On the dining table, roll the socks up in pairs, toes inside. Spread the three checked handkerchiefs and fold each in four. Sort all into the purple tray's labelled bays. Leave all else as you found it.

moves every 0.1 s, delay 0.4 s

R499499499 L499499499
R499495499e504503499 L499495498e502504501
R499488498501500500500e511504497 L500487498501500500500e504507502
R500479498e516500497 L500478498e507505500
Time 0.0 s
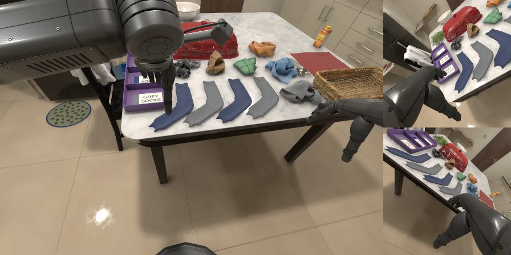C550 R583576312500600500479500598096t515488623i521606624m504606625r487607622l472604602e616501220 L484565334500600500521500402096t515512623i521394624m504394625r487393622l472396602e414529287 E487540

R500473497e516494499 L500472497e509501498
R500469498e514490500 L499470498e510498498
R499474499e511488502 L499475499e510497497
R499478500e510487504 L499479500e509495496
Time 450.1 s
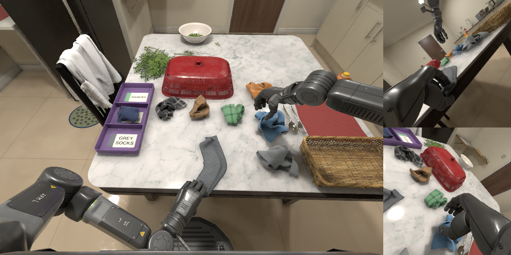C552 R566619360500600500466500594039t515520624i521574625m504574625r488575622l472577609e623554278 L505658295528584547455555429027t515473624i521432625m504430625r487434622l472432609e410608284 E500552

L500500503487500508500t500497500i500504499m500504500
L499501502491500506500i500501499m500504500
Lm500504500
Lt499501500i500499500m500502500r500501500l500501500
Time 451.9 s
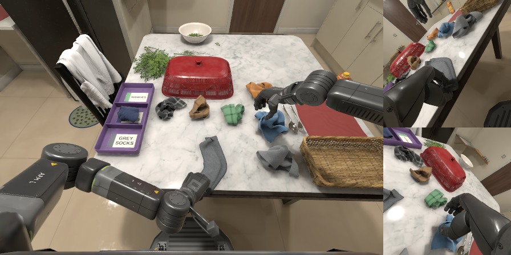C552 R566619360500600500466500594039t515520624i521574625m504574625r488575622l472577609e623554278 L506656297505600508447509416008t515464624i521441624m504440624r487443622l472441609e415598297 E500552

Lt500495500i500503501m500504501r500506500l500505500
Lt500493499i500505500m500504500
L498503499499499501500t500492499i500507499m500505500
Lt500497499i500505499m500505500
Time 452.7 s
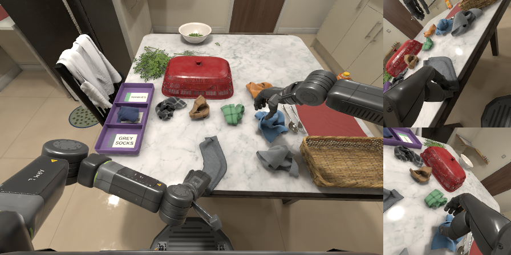C552 R566619360500600500466500594039t515520624i521574625m504574625r488575622l472577609e623554278 L507655297503600504447505415001t515462626i521446627m504447626r487453622l472451610e417597299 E500552

hold
hold
hold
L498502501499500501500i498522490
L499500503494500504500
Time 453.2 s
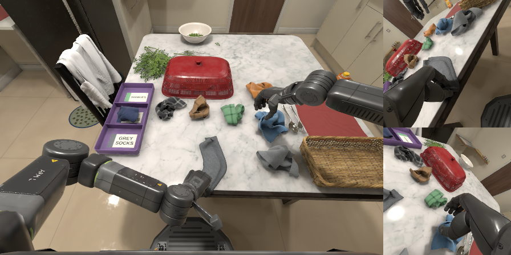C552 R566619360500600500466500594039t515520624i521574625m504574625r488575622l472577609e623554278 L506655297502600504447504415000t516459626i523446626m504447625r487453622l472451610e417597299 E500552

L500497506489500507500
L502495508486500509500
L503493508485500510500t504464482
L503493508485500510500e517484516
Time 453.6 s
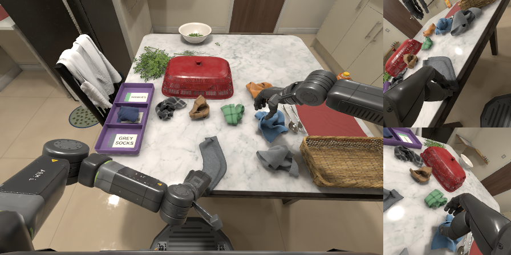C552 R566619360500600500466500594039t515520624i521574625m504574625r488575622l472577609e623554278 L507655297501600501447501415000t515459626i522446627m505447625r487453622l472451610e417596300 E500552

L504494507485500509500e517485514
L504495507486500508500
L504496506487500508500
L504497506487500508500
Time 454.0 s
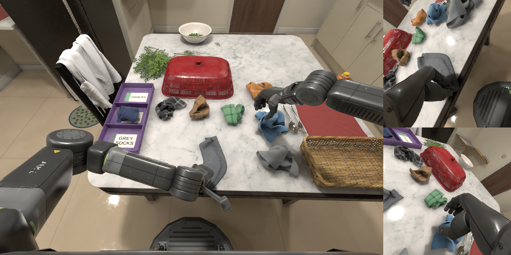C553 R566619360500600500466500594039t515520624i521574625m504574625r488575622l472577609e623554278 L507653299487597480448476418000t515459626i522446627m505447625r487453622l472451610e423590305 E500552

L504498507488500508500
L504498507488500507500
L504499507488500507500
L503500507491500506500
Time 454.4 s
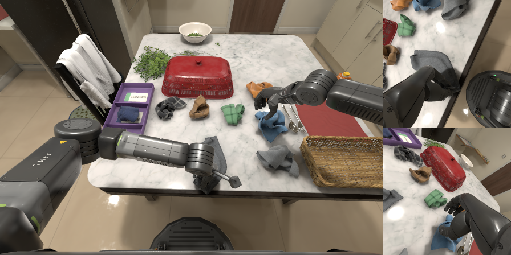C553 R566619360500600500466500594039t515520624i521574625m504574625r488575622l472577609e623554278 L508651301477590464452457424000t515459626i522446627m505447625r487453622l472451610e428587308 E500552

L503500506494500504500
L502501505495500503500
L502502505495500503500
L501501503
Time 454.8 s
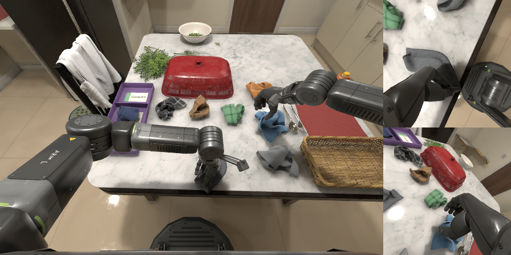C553 R566619360500600500466500594039t515520624i521574625m504574625r488575622l472577609e623554278 L510651304467579448458439433000t515459626i522446627m505447625r487453622l472451610e437586310 E500552

L500500501
hold
hold
hold
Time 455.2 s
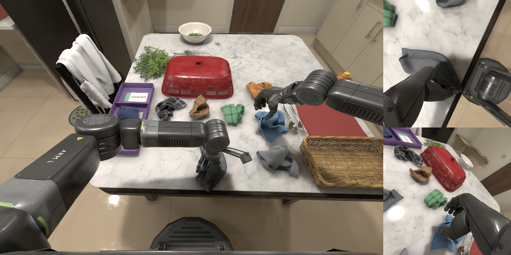C553 R566619360500600500466500594039t515520624i521574625m504574625r488575622l472577609e623554278 L511651306464574443460433438000t515459626i522446627m505447625r487453622l472451610e440586310 E500552

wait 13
L500498501500496500500
L500497504500493500500
L500497505500491500500
L500498504501491500500
L500500503506495497500t503473488i498516493m500506497r500498500l500498500
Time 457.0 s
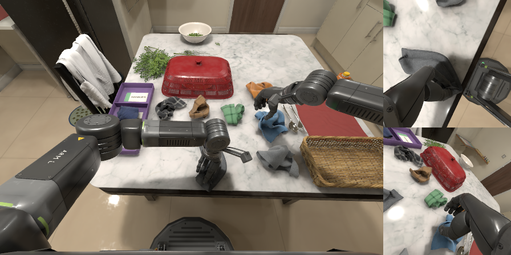C553 R566619360500600500466500594039t515520624i521574625m504574625r488575622l472577609e623554278 L511651306464574443460433437000t515459626i522446627m505447625r487453622l472451610e440586310 E500552

L500501502512498494500t501488495i499508497m499503499r500495500l499495500
L500501501515500493500t500503499i499499499m499497500r500493500l499491500e486497500
L500501500516500493500t500501499i499501499m499500500l501495500
L499501500516500493500t501505499i499496499m500495500r500493500l501494500
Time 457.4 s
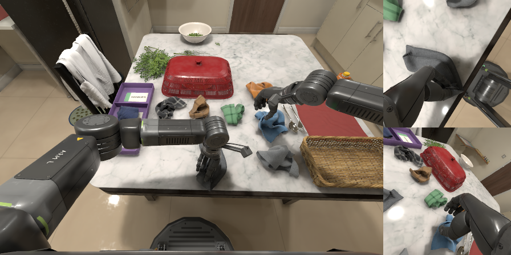C553 R566619360500600500466500594039t515520624i521574625m504574625r488575622l472577609e623554278 L512651308471574440468433433000t515459626i522446627m505447625r487453622l472451610e440586310 E500552

L499501498515500493500t501502499i500499499m500498500r500497500l501498500
L499500498516500492500t501505499i500495499m500495500r500495500l500495500
L499500498516500492500t500503500i500497500m500498500
L498500497515500493500t500503500i500497500m500497500r500496500l500496500
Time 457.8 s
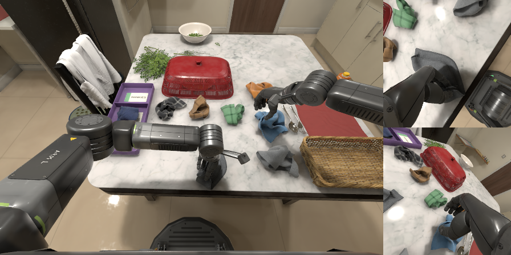C552 R566619360500600500466500594039t515520624i521574625m504574625r488575622l472577609e623554278 L513652310480588458463453420001t514461625i521445626m504445625r487446622l472444610e433586309 E500552

L499500498515500493500t500503501i500497501m500497500r500496500l500496500
L499500499511500495500e495504497
L500499499507500497500t500503500i500497500m500497500r500497500l500497500
L500499500505500498500t500503500i500497500m500497500r500497500l500497500
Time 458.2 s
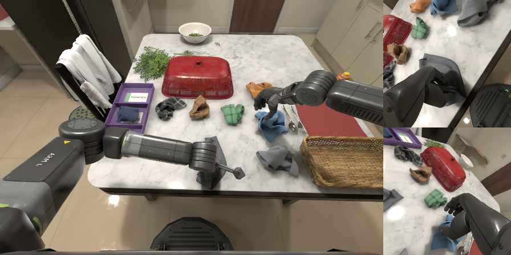C552 R566619360500600500466500594039t515520624i521574625m504574625r488575622l472577609e623554278 L513653310489596476459474413010t515466624i521441625m504441625r487441622l472439610e429588308 E500552

L500500500505500497500i500499500m500499500r500499500l500499500
L499500501505500497500t500505500i500497500m500497500r500497500l500497500
L499499501505500498500
Lt501504500
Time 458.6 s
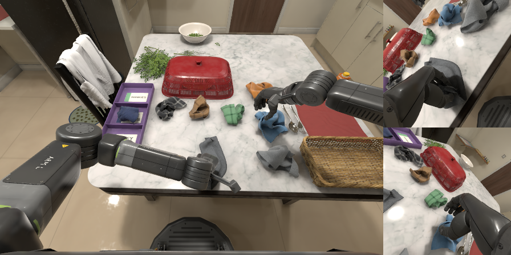C552 R566619360500600500466500594039t515520624i521574625m504574625r488575622l472577609e623554278 L513653311496600493458492410017t515469624i521437625m504437625r487437622l472435610e427590306 E500552

hold
hold
hold
L500499500503500499500t500502500i500498500m500498500r500498500l500498500
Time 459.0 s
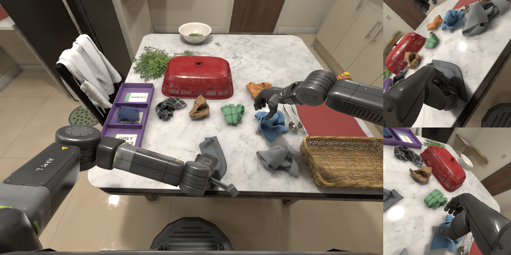C552 R566619360500600500466500594039t515520624i521574625m504574625r488575622l472577609e623554278 L514653312500600499458499409024t515474624i521434625m504434625r487434622l472431610e426591305 E500552

L500499501505500497500t500503500i500496500m500496500r500496500l500496500
L500499501506501497500t500504500i500496500m500496500r500496500l500496500
L500498500506501497500t500504500
L500498499506500497500t500505500i500497500m500497500r500497500l500497500
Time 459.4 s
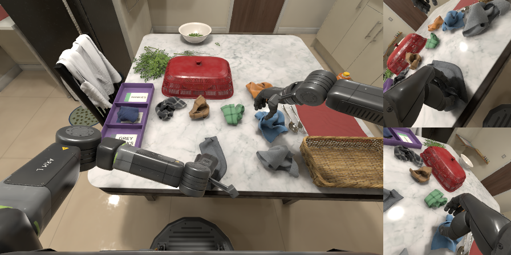C552 R566619360500600500466500594039t515520624i521574625m504574625r488575622l472577609e623554278 L514653312500600500458500409026t515475624i521434625m504434625r487433622l472431610e426591305 E500552

L499498499507500496500i500497500m500497500r500497500l500497500
L498498498511500495500e497506496
L498498497515500493500
L497497495517500492500
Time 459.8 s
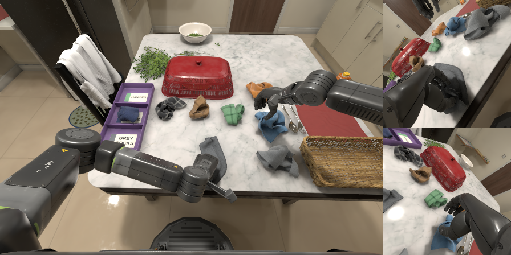C552 R566619360500600500466500594039t515520624i521574625m504574625r488575622l472577609e623554278 L514653313504600508457509410035t515479624i521429625m504429625r487429622l472427610e425592304 E500552

L497497494518500492500
L497497494518500492500t501500500e498513489
L497497494517500492500e499511490
L497497496511500494500t501499500e500507494
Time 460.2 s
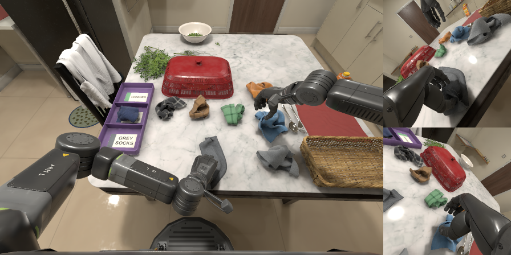C553 R566619360500600500466500594039t515520624i521574625m504574625r488575622l472577609e623554278 L514652313513595528459531414040t515482624i521427625m504427625r487426622l472424610e423596301 E500552

hold
hold
Lt500499500
hold
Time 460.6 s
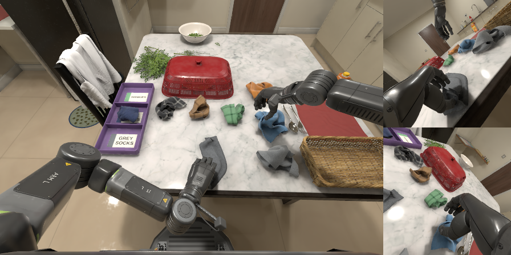C552 R566619360500600500466500594039t515520624i521574625m504574625r488575622l472577609e623554278 L514650311523585547463552423040t515482624i521427625m504427625r487426622l472424610e422601297 E500552

hold
L499498497504500498500t500497500i500502500m500502500r500502500l500502500
L498497496509500496500t500496500r500506500l500506500
L497498494511500495500t501486498i500508499m501504499r500506500
L497498495510500495500t500497500i500504500m500504500l500502500
L497500495509500496500t499498500i500504500m500505500r500502500l500502500
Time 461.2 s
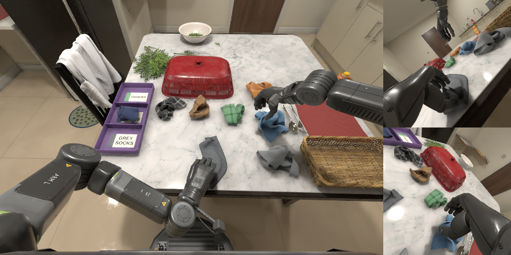C553 R566619360500600500466500594039t515520624i521574625m504574625r488575622l472577609e623554278 L513650311523585548464553424039t515480624i521427625m504427625r487426622l472424610e422601297 E500552

L497500496508499497500t499497500i500502500m500501500r500504500l500504500
L498502495507500497500t501485496i500508498m500503499r500504500l500505500
L498502496507500497500t500498500i500503500m500504500e504504497
L498501497t500499500i500501500m500502500r500503500l501503500
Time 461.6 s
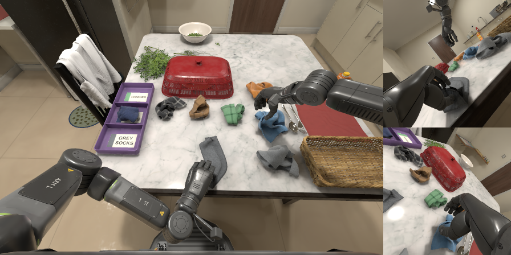C553 R566619360500600500466500594039t515520624i521574625m504574625r488575622l472577609e623554278 L513649310528577558467564431025t516471623i521433625m504431625r487432622l472430610e422604294 E500552

Lt501490497i500506498m500504499r500503500l501503500
Lt500503501i500499500m500500501r500501500l500501500
Lt500495499i500503500m500503500r500503500l500503500
Lt499508503i500496502m500500501r500498500l500498500
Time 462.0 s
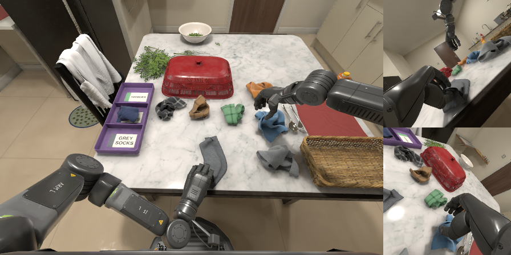C552 R566619360500600500466500594039t515520624i521574625m504574625r488575622l472577609e623554278 L512650309531568567471574439014t516466623i521438625m504435625r487436622l472434610e423607292 E500552

Lt500499500i500500501m500501499r500503500l500502500
Lt499506502i500498501m500499500r500497500l500497500
hold
Lt500503501i500501500r501500500l500500499
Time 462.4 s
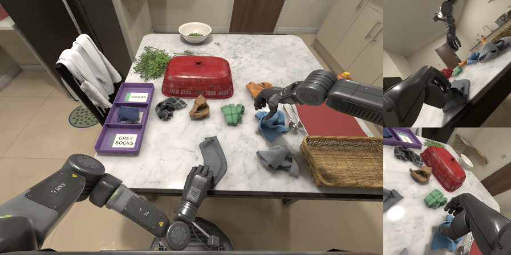C552 R566619360500600500466500594039t515520624i521574625m504574625r488575622l472577609e623554278 L512650308531568567471574439009t516463622i521440624m504437625r487439622l472437610e423607292 E500552

L498501499498500500500t500496499i500503499m500501500r500506500l500506500
L497502498496500501500t500497500i500503500m500503500r500503500l500503500
L497502498495500502500t500496499i500502500m500501500r500504500l500504500
L498501499494500502500t501488496i500506498m500503499
L500501500491500504500t502479492i499511496m500505498r500503500l500503500
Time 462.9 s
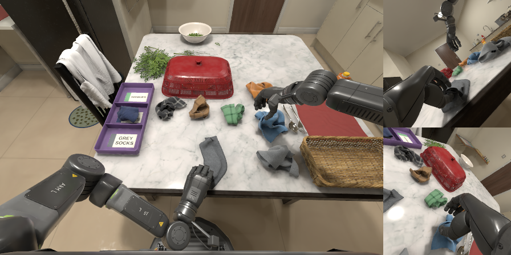C552 R566619360500600500466500594039t515520624i521574625m504574625r488575622l472577609e623554278 L512650308531568567471574439015t515468624i521438625m504437625r488438622l472436609e423607292 E500552

L500500501488500506500
L500499502486500506500t501488495e498489510
L500499503486500506500r500501500l500501500
L501500502486501507500t501490496r500501500l500501500
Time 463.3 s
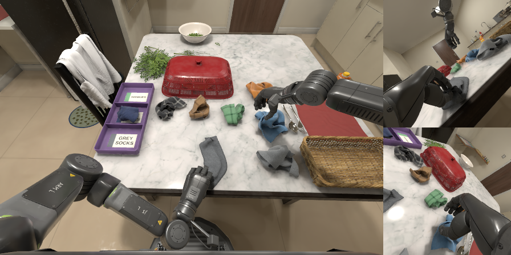C552 R566619360500600500466500594039t515520624i521574625m504574625r488575622l472577609e623554278 L511651308529573562469569434006t515462623i521442625m504439625r488443622l472441609e422606292 E500552

L501500502486501507500t501491497
L500500502486500507500i500508498r500501500l500501500
L500500503485500507500t501492497m500501500e503488510
L501500502485500506500t501493497i500507498r500501500l500501500
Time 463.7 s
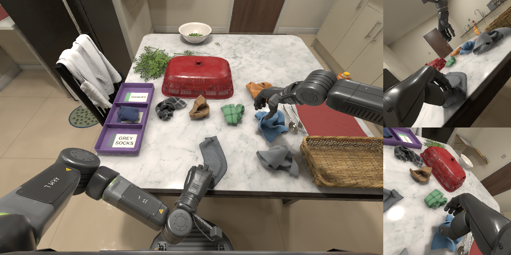C552 R566619360500600500466500594039t515520624i521574625m504574625r488575622l472577609e623554278 L512652308523585548464553423000t515456621i520443625m504442624r487444622l472442609e421602295 E500552

L501500502485500506500t501495498r500501500
L500500502485500507500t501497499i500505498
L500500502485500507500t500498499
L500501502486500507500t500498500i500504499m500500501e508488511
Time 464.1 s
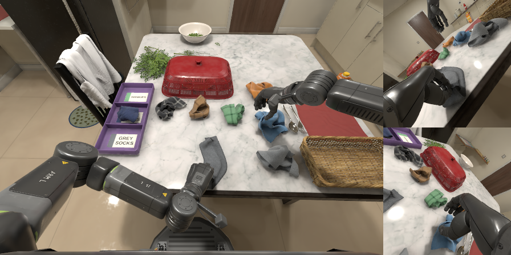C552 R566619360500600500466500594039t515520624i521574625m504574625r488575622l472577609e623554278 L512653309513596526459529414000t515456622i520443625m504443624r487446622l472444609e422597300 E500552

L500501502486500507500
L501501502485500507500t500498500
L500502501484500507500t500499500r500501500l500501500
L500502501485500507500t500501500i500502499l500502500
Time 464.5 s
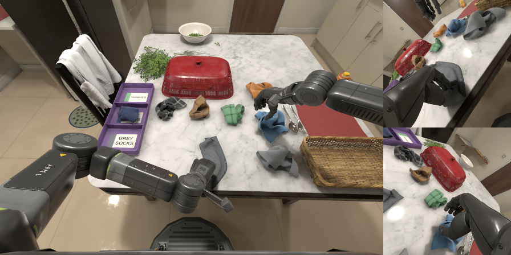C552 R566619360500600500466500594039t515520624i521574625m504574625r488575622l472577609e623554278 L512653309503600506457506410000t515457622i521444625m504443624r487446622l472444609e424593304 E500552

L500502501487500506500i500501500r500501500
L499502500492500504500t500501500m500498501
Lt500501500
Lt500502501
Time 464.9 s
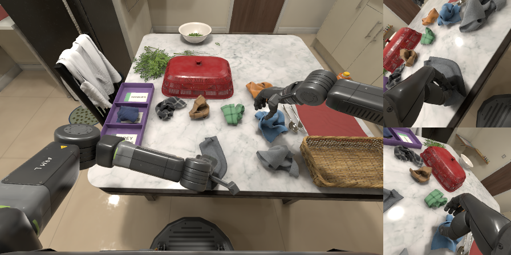C553 R566619360500600500466500594039t515520624i521574625m504574625r488575622l472577609e623554278 L512653309493599485458483411000t515458623i521445625m504444624r487447622l472445609e427589307 E500552

Li500499500
hold
hold
L499502499494500503500l500499500
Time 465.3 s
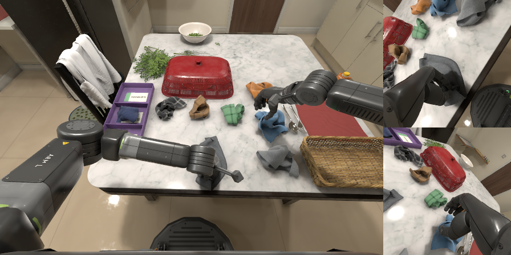C553 R566619360500600500466500594039t515520624i521574625m504574625r488575622l472577609e623554278 L512653309488596475459473413001t515461624i521445625m504444624r487448622l472446609e429588308 E500552

L499502500488500506500t500502500i500498500r500497500l500497500
L499501500485499507500t500503501i500496501m500497502r500494500l500494500e513494505
L499501500485499507500t500504501i500496501m500496502r500493500l500494500
L499501500485500507500t500504500i500495501m500495502r500494500l500494500
L499502499486500507500m500495502r500497500
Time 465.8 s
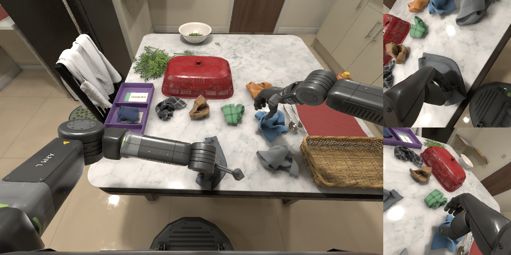C553 R566619360500600500466500594039t515520624i521574625m504574625r488575622l472577609e623554278 L512653309485593468460464416002t515462624i521445625m504444624r487447622l472445609e431587308 E500552

L498501497492500504500t500504500i501492501m500491502r500494500l500495500
L497500496499500500500t500502500i501494501m500493502r500496500l500498500
L496499495503500498500t501506500i501489500m500488501r500492500l501494500
L496500495505500498500t501502500i500493501m500491502r500496500l501498500
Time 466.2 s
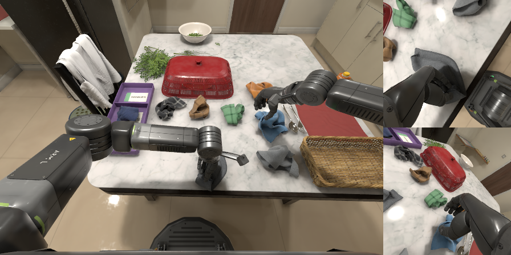C553 R566619360500600500466500594039t515520624i521574625m504574625r488575622l472577609e623554278 L512653309477584451464446424008t515466625i521442625m504443624r488441622l472438609e435586310 E500552

L496500494505500498500t500506500i500489500m500486501r500493500l500494500
L496500494505500498500t500503500i500493500m500489502r500498500l500497500
L495501492505500498500t500506500i500490499m500486501r500496500l500494500
L495502490506500498500i499494500r500498500l500497500
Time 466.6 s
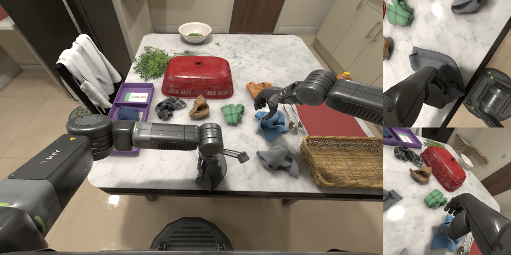C553 R566619360500600500466500594039t515520624i521574625m504574625r488575622l472577609e623554278 L512652308477584450464445424021t515471624i522433625m504435624r488433621l473433609e435586310 E500552

L493503487507500497500t500505500i499493500m500488501r500496500l500495500
L492503484507500497500t500505500i499494500m500489502r500496500l500496500e490502497
L492503483507500497500i500495500m500490502r500496500l500496500
L492504483506500497500t500504500i500496500m500491502r500496500l500497500
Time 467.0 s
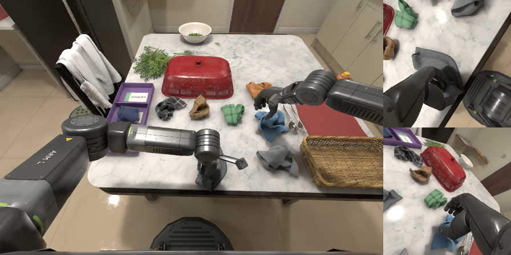C553 R566619360500600500466500594039t515520624i521574625m504574625r488575622l472577609e623554278 L511651306479587456462451421033t515475624i521426625m504428624r488430621l473428609e433586309 E500552

L492504483507499497500i500498501
L493505484508499497500t500503500r500498500l500497500
L493505484508500496500i500501501m501495503l500498500
L492506484508500496500t500502500r500498500l500498500
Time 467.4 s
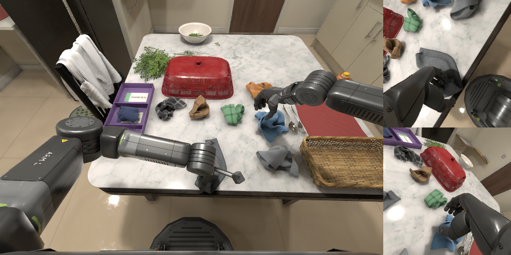C552 R566619360500600500466500594039t515520624i521574625m504574625r488575622l472577609e623554278 L509651302484593466460462416046t515481624i521419625m504420624r487425621l472423609e429586309 E500552

L492506484508500496500i500502500m501497502
L493507484508500496500i500503500m500499502
L495506489i500504500m500500502
Lm500501501
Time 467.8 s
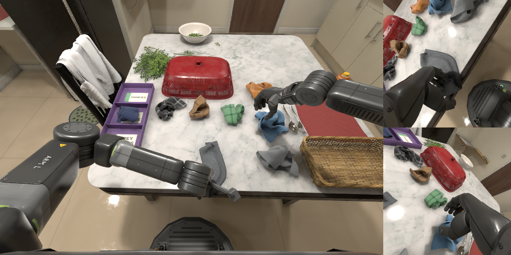C552 R566619360500600500466500594039t515520624i521574625m504574625r488575622l472577609e623554278 L507652296490597479459477412052t515484624i521417626m504416626r487422621l472420610e425590306 E500552

Li500504500m500502501
Lm500502501
Li500503499m500502501
Lm500502500
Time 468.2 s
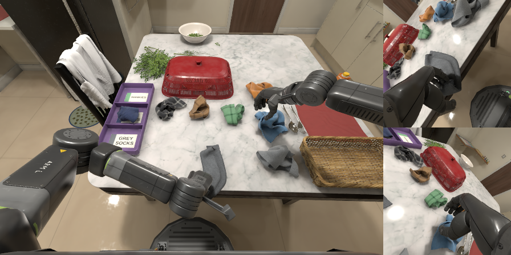C552 R566619360500600500466500594039t515520624i521574625m504574625r488575622l472577609e623554278 L506653294494599487458486410051t515484624i521420626m504417626r487421621l472419610e424592304 E500552

L497504497
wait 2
Li500499500
L497505497502499499500
L496507496508499497500i500499501m499500501e498506496
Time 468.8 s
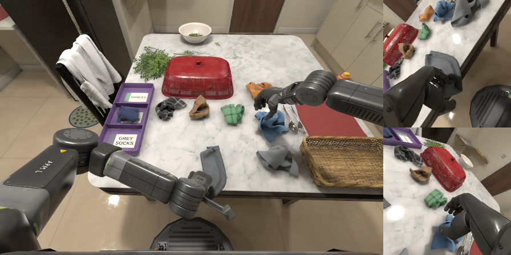C552 R566619360500600500466500594039t515520624i521574625m504574625r488575622l472577609e623554278 L506653293494599487458485411047t515485624i521423625m504421625r487421621l472419610e424592304 E500552

L495508495512500495500t500501500i500499501m499499502l500499500e497509493
L495509494514500494500i500499501e496512491
L495510495514500493500i500499500m500498502e496514489
L495511495514499493500i500499500e497514489
L496511496513499493500i500498500m500497501r500499500
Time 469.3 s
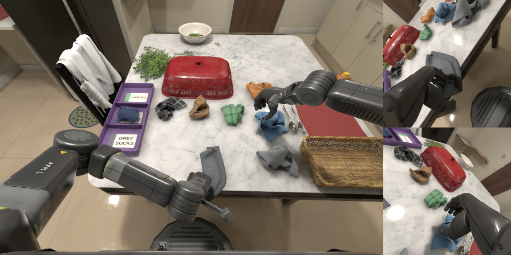C552 R566619360500600500466500594039t515520624i521574625m504574625r488575622l472577609e623554278 L506653293496600492458491410047t515485624i521422625m504422625r487421621l472419610e423593303 E500552

L496511496513499494500
L496511497513500494500
L497511498514500493500i500501500e494519481
L497512499515500493500m499500501r500501500e491522475
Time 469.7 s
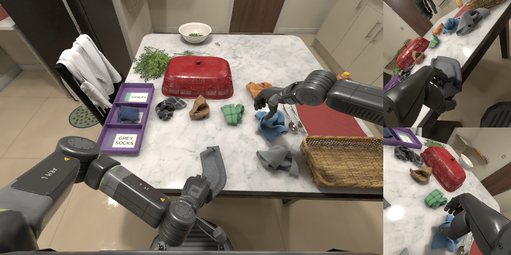C552 R566619360500600500466500594039t515520624i521574625m504574625r488575622l472577609e623554278 L506655293506599513458515411049t515485624i521421626m504421625r487421621l472418610e422598300 E500552

L498512499515500493500i500502500e490523473
L498511499515500493500t500498500i500501500m500500501r500503500l500503500e491520473
L498510500514500492500t501493499i500503499m500502500r500505500l500504500e492518474
L498508500512500494500t500498500i500505500m500500501r500503500l500502500e495513479
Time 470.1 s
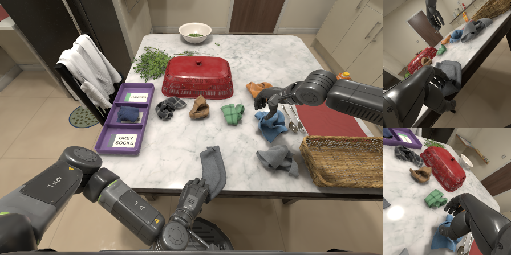C552 R566619360500600500466500594039t515520624i521574625m504574625r488575622l472577609e623554278 L506657293516593533460537416051t515485624i521419626m504420625r487420621l472418610e421604295 E500552

L499506501508500496500t501493499i500505500m500503500r500503500l500502500
L499503502504500498500t500500501i500502500m500501500r500502500l500500499
L499502502502500498500t500499500i500505500m500505500r500503500l500502500
L499501502t499499500m500509500r500505500l500503500
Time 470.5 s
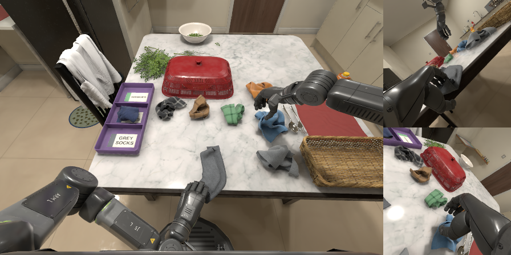C552 R566619360500600500466500594039t515520624i521574625m504574625r488575622l472577609e623554278 L506659293525581553466559427049t515483624i521419625m504418625r487422621l472421610e418612284 E500552

L500501502501500499500i499505500m500505500
L500500502t500497500i499505500m500501500r500505500l500504500
L499500502497500501500t500497500i500505500m500499500
L499499502493500502500t500497500i500505500r500504500l500504500
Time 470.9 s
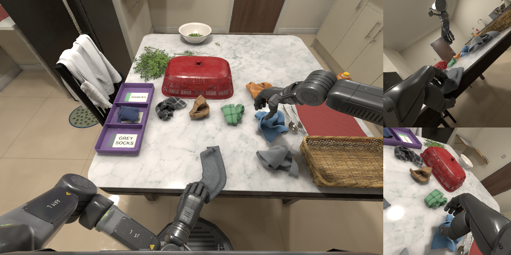C552 R566619360500600500466500594039t515520624i521574625m504574625r488575622l472577609e623554278 L506660294528574561468567433044t515480624i522422625m504420625r487424622l472423609e418614281 E500552

L499498502492500503500t500497500i500506500
L500498502491500504500t500497500i500506500r500505500l500504500
L500498502491500504500t500497500i500506499
L500497502490500504500t500497500i500507499r500505500l500504500
